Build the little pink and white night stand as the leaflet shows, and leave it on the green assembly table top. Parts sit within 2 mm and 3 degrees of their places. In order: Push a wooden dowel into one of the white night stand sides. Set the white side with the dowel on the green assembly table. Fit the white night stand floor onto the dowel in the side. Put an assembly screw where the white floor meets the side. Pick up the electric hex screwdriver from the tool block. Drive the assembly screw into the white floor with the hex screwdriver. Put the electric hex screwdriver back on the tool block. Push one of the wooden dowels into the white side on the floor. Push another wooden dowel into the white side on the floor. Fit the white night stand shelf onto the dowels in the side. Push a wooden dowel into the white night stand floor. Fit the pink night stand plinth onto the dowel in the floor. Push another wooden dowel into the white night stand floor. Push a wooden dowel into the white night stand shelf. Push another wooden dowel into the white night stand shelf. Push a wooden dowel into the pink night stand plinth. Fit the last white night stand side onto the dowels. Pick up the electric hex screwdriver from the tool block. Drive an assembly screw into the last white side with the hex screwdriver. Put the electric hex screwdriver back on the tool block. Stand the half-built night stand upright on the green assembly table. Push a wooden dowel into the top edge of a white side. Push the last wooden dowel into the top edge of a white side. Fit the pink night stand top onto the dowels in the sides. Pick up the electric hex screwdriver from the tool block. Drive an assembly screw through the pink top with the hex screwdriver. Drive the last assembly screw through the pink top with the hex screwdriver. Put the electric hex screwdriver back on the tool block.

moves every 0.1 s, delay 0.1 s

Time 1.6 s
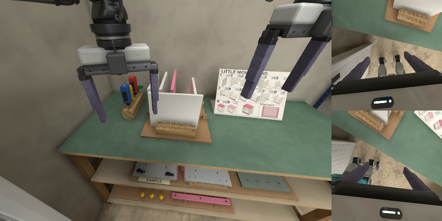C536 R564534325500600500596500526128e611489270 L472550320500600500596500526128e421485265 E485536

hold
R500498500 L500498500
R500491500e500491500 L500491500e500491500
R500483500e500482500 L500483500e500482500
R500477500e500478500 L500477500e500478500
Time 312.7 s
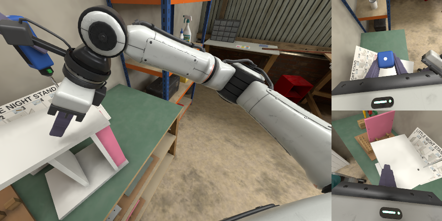C544 R436558300437576487478498598000e549536321 L416522338524582552590500457042e377519255 E485543

R553500523503514494500e544489501
R553500523503514494500e544487498
R554501523503514494500
R554501523502513493500
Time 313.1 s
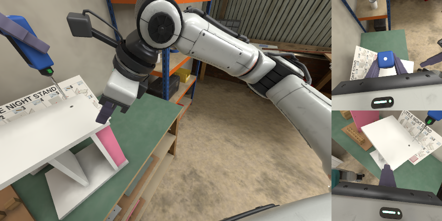C544 R463557312443582506503494600000e569531320 L416521338524582551590500457042e377518255 E485543

R554500523502513493500
R553500523503514494500
R553500523503514494500
R554500523502514493500
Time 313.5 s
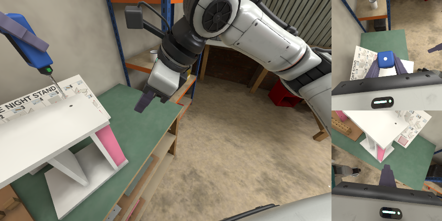C544 R486557322453586521522489597000e586529315 L416521338524582552590500457042e377518255 E485543

R554500523502514493500
R554500522503514494500e534494481
R554500522503514494500
R555499522503514494500
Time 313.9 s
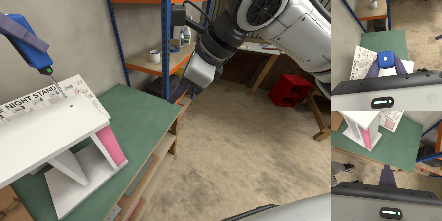C544 R507557330465588531539484591000e601529307 L416522338524582552590500457042e377519255 E485543

R555500522503514494500
R554499522503514494500
R554499522503514494500
R555499522503514493500
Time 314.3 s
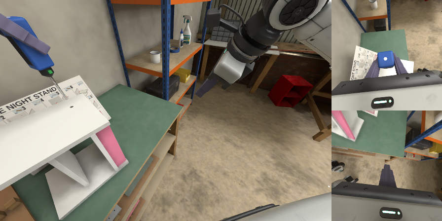C544 R534557341482589542557475578000e612529298 L416522338524582552590500457042e377519255 E485543

R555499521503514493500
R554499521503514494500
R551499519502513495500
R532499511502508496500
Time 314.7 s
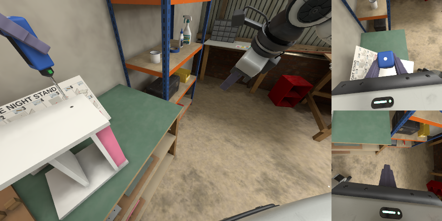C544 R557557351499588547569467564000e619531290 L416522338524582552590500457042e377519255 E485543

R511500504501503498500
R500500500
hold
hold
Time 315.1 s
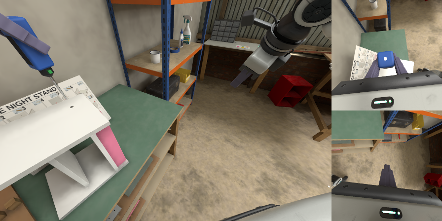C544 R560557351501588548570465562000e620531289 L416522338524582551590500457042e377519255 E485543

hold
hold
R499500499
hold
hold
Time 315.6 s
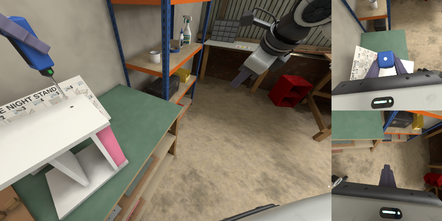C544 R560557351501588548570465562000e620531289 L416522338524582551590500457042e377519255 E485543

hold
B499500504
B496500514
B491500527
R499499499 L498498498 B487500541
